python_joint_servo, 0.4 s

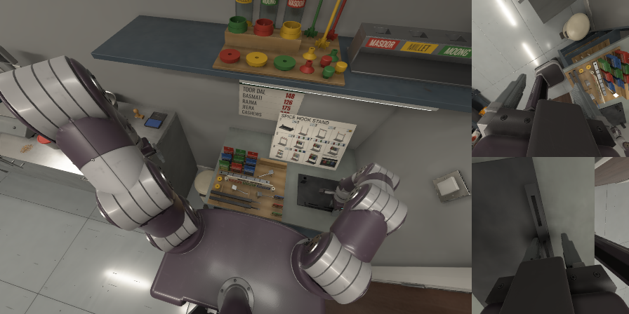R joints 30 78 27 56 -29 27 86, 385 -436 33, -20 -15 -97, -98 0 20, 43. L joints 51 6 21 119 0 33 -1, 257 420 392, 0 1 -100, 76 -65 -1, 94. Torso joints 967. Base. Camera 19 15 978, 51 13 -85, 24 -97 0
right.servo_j([0.532, 1.366, 0.465, 0.979, -0.511, 0.475, 1.500])
right.gripper.move(0.043)
left.servo_j([0.888, 0.100, 0.374, 2.085, 0.001, 0.573, -0.025])
left.gripper.move(0.094)
torso.move(0.967)
base.move(0.000, 0.000, 0.000)

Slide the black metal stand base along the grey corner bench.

right.servo_j([0.540, 1.342, 0.510, 1.017, -0.560, 0.486, 1.544])
right.gripper.move(0.036)
left.servo_j([0.895, 0.095, 0.374, 2.089, 0.004, 0.571, -0.034])
